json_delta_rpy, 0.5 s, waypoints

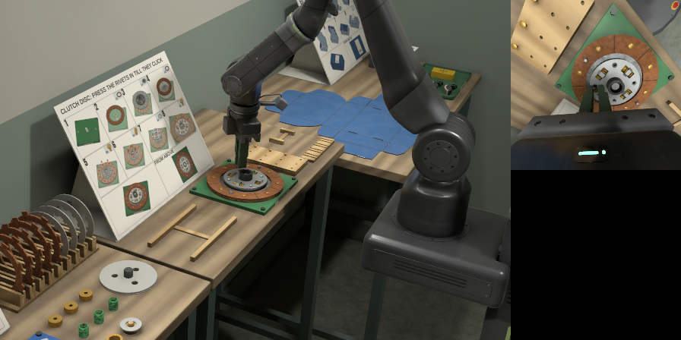R 524 -20 52, 0 0 -100, -70 72 0, 8. Base. Camera -200 1625 939, 34 -82 -45, -91 -42 7

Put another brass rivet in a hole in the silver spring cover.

{"arm": {"position": {"x": 0.2, "y": -2.6, "z": -10.1}, "rotation": {"roll": 0.0, "pitch": 0.1, "yaw": -0.1}, "grip": 0.00}, "base": {"forward": 0.0, "left": 0.1, "turn_left": 0.0}}
